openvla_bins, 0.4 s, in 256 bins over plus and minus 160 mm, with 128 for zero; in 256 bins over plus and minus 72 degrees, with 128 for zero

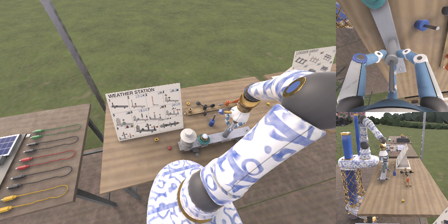R 345 77 727, -1 63 78, 56 -64 53, 25, tips 0 -22 146, 17 9 146, -16 12 146. Base. Head -14 50. Camera 756, 0 -64 -77

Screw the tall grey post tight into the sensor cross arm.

128 128 128 127 181 191 18 128 128 128 127 128 128 127 127 128 128 128 128 128 128
